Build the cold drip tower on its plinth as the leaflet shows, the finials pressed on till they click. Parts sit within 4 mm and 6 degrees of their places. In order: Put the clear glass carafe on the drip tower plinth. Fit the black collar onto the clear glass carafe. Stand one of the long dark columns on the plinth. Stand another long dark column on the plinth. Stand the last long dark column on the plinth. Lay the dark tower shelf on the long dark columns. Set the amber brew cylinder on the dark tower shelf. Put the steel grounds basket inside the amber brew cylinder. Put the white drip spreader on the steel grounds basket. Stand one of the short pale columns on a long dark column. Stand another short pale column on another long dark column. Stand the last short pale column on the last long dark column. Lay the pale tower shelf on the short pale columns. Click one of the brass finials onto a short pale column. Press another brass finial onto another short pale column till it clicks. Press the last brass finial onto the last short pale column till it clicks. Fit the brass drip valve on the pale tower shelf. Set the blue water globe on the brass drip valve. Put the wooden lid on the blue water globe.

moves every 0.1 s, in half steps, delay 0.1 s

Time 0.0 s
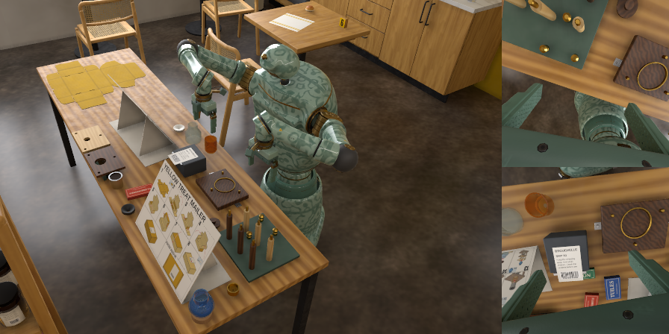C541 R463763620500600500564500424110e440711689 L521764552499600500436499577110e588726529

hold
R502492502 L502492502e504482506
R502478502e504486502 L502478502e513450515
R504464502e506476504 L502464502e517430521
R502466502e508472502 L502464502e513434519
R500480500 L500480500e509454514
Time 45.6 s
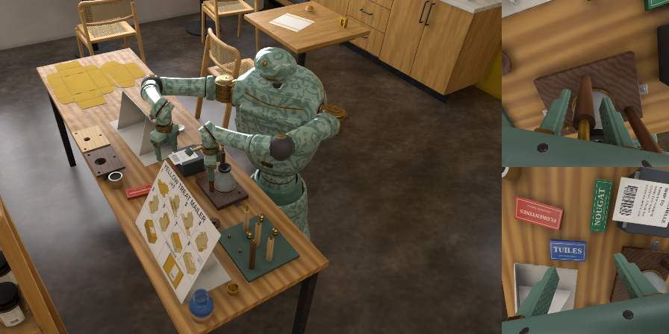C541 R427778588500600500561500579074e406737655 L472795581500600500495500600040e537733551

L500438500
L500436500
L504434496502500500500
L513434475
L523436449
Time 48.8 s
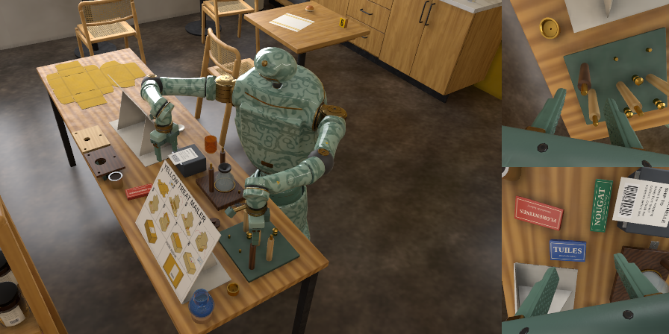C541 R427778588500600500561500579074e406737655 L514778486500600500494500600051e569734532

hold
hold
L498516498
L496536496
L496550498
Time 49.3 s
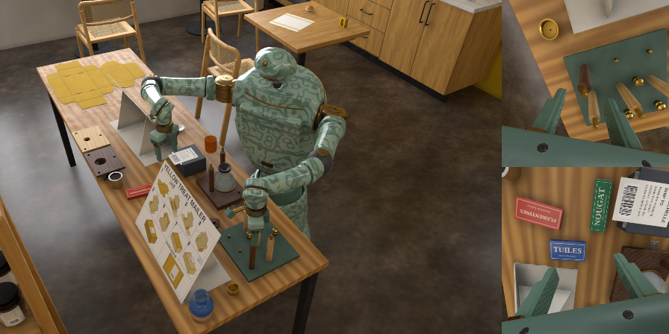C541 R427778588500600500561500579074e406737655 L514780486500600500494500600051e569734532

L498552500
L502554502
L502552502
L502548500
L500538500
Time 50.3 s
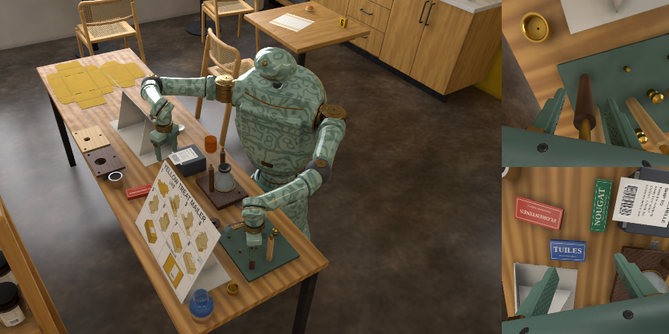C541 R427778588500600500561500579074e406737655 L513798486500600500494500600050e569745532

L500498502
hold
hold
L500498500500500500493
L500498500500500500504
hold
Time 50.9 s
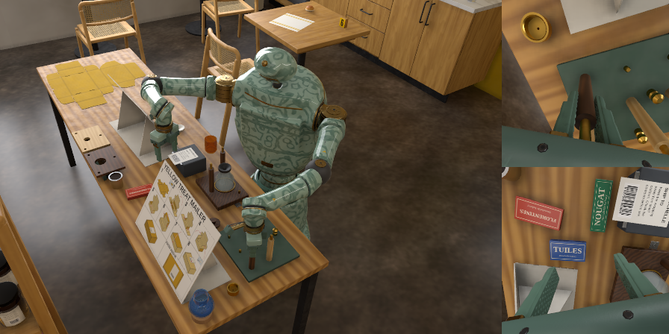C541 R427778588500600500561500579074e406737655 L513798486500600501494499600021e569745532

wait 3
L500476502
L494452506498500500500
L473436524
L452436545
L437448564500500500500
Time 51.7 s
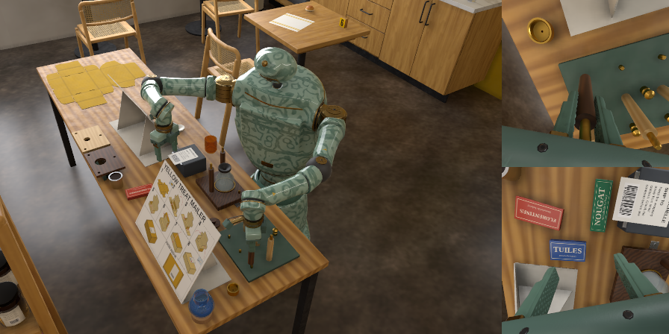C541 R427778588500600500561500579074e406737655 L511790487500600500494500600021e568741532

L432460576
L435470586
L441476593
L451482599500500502500
L458486603
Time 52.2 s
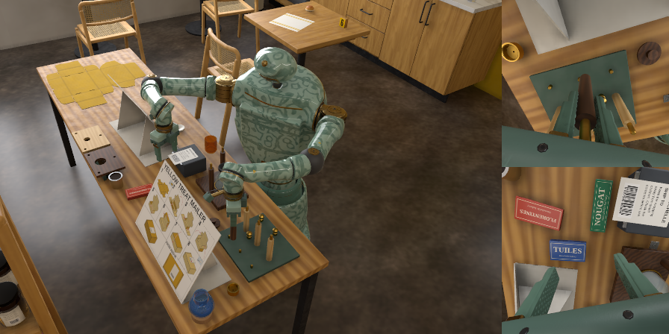C541 R427778588500600500561500579074e406737655 L495780507500600499494501600021e561735535

L468490606
L476492608
L488496611
L496496612
L508500612
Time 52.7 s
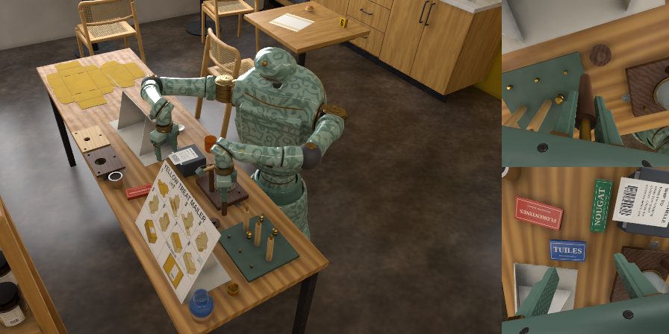C541 R427778588500600500561500579074e406737655 L487779535500600499494501600021e559731536

L516502611
L526506609
L534510606
L542512600502500502500
L547516592
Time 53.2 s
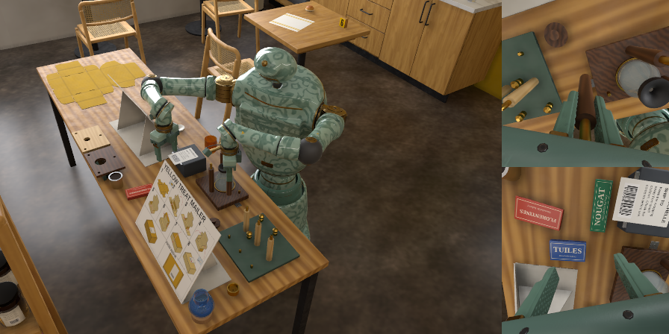C541 R427778588500600500561500579074e406737655 L492780563500600499494501600021e559725537

L542520570
L531522546
L515514525
L507504510
hold
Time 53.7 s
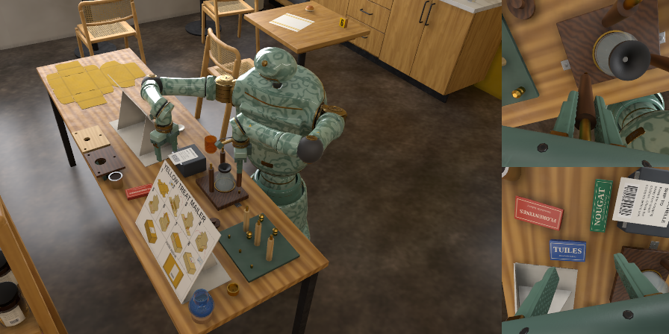C541 R427778588500600500561500579074e406737655 L501785579500600499494501600021e560724537

hold
L502522500
L504544500
L504546500
L502532500
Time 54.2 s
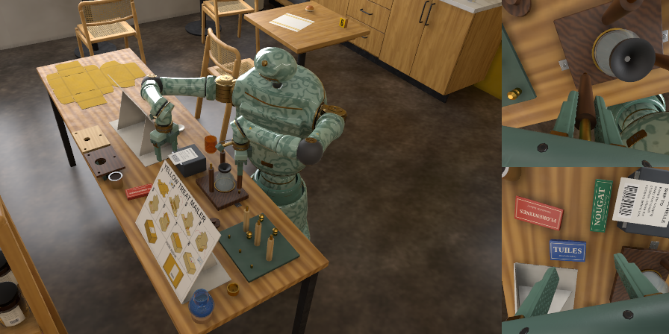C541 R427778588500600500561500579074e406737655 L501790579500600500494500600021e560728537

L500524502
L500522502
L500514500
hold
hold
